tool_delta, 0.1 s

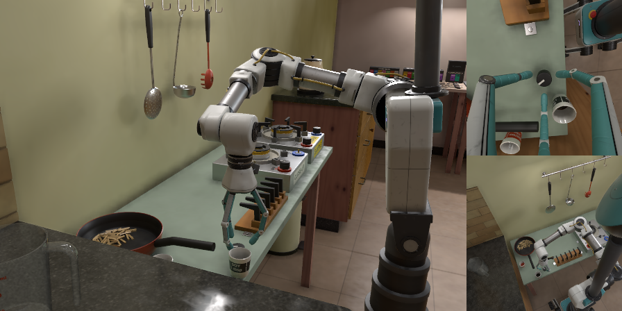R 20 536 931, 0 100 0, 50 0 -87, 55, tips 0 -34 199, 29 17 199, -30 17 200. Camera 1357, 0 31 95, 100 -1 0

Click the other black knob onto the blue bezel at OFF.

R499499506500500500496t500502501i498499501m503498500
